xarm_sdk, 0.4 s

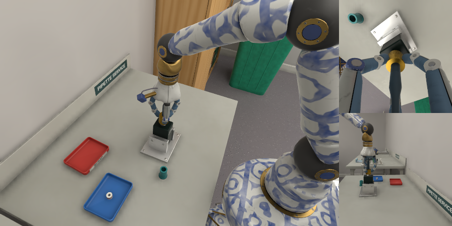R 491 -69 915, 0 1 -100, 45 -89 0, 27, tips 0 -22 146, 18 12 147, -18 10 146. Base. Camera 319 432 1433, 21 -69 -69, -93 -37 9
arm.set_servo_cartesian([490.9, -69.5, 915.0, -179.8, -0.2, 26.8])
arm.set_gripper_position(161)
arm.move_thumb(0.0, -21.8, 145.9)
arm.move_index(18.2, 11.6, 146.6)
arm.move_middle(-18.3, 10.4, 146.0)
base.move(0.0, 0.0, 0.0)

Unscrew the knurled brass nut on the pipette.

arm.set_servo_cartesian([491.3, -69.3, 915.8, -180.3, -0.2, 77.3])
arm.set_gripper_position(75)
arm.move_thumb(0.0, -6.3, 138.1)
arm.move_index(-3.5, -1.9, 133.7)
arm.move_middle(3.6, -0.6, 134.1)
base.move(0.0, 0.1, 0.0)
